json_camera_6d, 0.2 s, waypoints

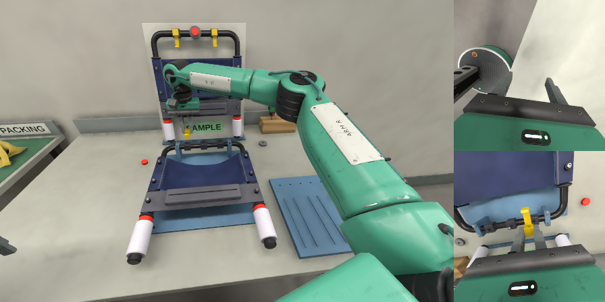R -154 -83 675, 0 79 61, -99 6 -8, 19. L -481 248 357, -1 79 62, -36 -58 73, 72. Base. Head -22 38. Camera 1311, 0 -79 -62
{"right": {"position": [-0.154, -0.083, 0.675], "rotation": [0.103, 0.605, -0.789, -0.995, 0.062, -0.083], "gripper": 0.019}, "left": {"position": [-0.481, 0.248, 0.357], "rotation": [-0.933, 0.218, -0.286, -0.360, -0.578, 0.732], "gripper": 0.072}, "base": [0.000, 0.000, 0.000], "head": [-0.377, 0.665]}

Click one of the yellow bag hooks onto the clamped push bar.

{"right": {"position": [-0.168, -0.073, 0.691], "rotation": [0.112, 0.611, -0.784, -0.994, 0.069, -0.088], "gripper": 0.000}, "left": {"position": [-0.480, 0.248, 0.357], "rotation": [-0.933, 0.218, -0.286, -0.360, -0.579, 0.732], "gripper": 0.072}, "base": [0.000, 0.000, 0.000], "head": [-0.376, 0.665]}
